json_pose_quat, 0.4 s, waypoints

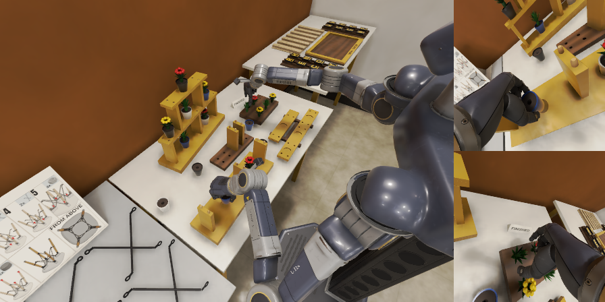R 678 -391 114, 0 1 -100, 71 -71 0, 44, tips 15 6 124, 15 87 125, 6 43 74, -10 40 66, -22 39 59. L 467 166 93, 0 0 -100, -100 0 0, 26, tips 15 -14 124, 16 -66 126, 7 -45 63, -10 -43 56, -22 -42 51. Base. Camera 202 530 846, 37 -55 -74, -84 -54 -2
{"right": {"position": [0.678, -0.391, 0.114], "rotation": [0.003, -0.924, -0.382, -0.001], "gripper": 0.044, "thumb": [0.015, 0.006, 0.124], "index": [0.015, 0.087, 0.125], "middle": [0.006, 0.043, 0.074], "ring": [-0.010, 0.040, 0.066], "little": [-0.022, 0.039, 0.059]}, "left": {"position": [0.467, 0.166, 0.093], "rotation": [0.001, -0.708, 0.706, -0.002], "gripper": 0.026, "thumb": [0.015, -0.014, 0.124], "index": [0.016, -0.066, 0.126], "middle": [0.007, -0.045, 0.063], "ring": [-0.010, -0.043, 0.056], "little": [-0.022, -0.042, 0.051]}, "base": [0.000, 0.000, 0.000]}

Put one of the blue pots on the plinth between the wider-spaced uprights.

{"right": {"thumb": [0.014, 0.006, 0.124], "middle": [0.006, 0.043, 0.073], "ring": [-0.010, 0.040, 0.065], "little": [-0.021, 0.039, 0.059]}, "left": {"position": [0.465, 0.167, 0.094], "rotation": [-0.001, -0.708, 0.706, 0.000], "gripper": 0.011, "thumb": [0.016, -0.026, 0.123], "index": [0.017, -0.054, 0.123], "ring": [-0.011, -0.043, 0.056], "little": [-0.021, -0.041, 0.051]}}
